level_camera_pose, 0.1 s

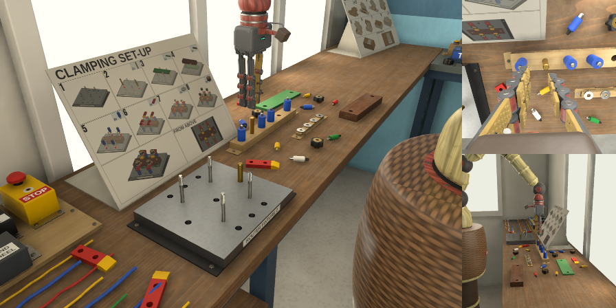R 51 331 891, -1 100 -1, 59 1 81, 27. Base. Camera 460, 0 49 87, 100 1 0
R513583473499600499559501581027 B500500500

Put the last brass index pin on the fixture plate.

R513585476500600500559500581027
